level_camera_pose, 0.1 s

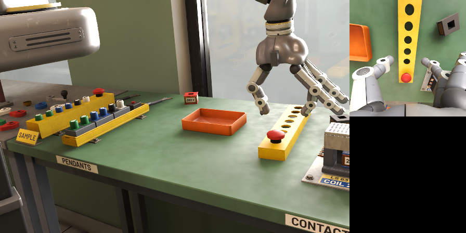R 235 290 844, 7 100 6, 88 -4 -48, 72, tips 0 -49 175, 30 125 157, 0 46 178, -30 122 159. Base. Camera 371, -3 32 95, 100 10 0
R559573461507600506588496452072t500500500i500500500m500500500r500500500 B500500500

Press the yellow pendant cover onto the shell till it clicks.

R559577461507600506588496452073i500499501r500503497
